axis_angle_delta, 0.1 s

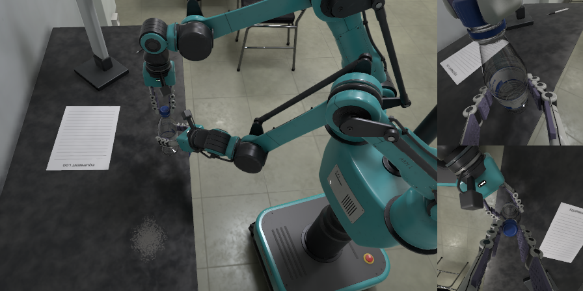R 617 -347 227, 0 0 -100, 98 -19 0, 30. L 616 -346 95, 46 -69 -56, -83 -55 0, 61. Camera 681 338 976, -20 -55 -81, -96 29 4

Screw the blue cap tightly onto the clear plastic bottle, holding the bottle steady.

right position: 0.0 -0.1 -0.3; rotation: 0.00 0.00 -1.00 40.0; gripper: 2.0
left position: 0.0 0.0 0.0; gripper: 6.0
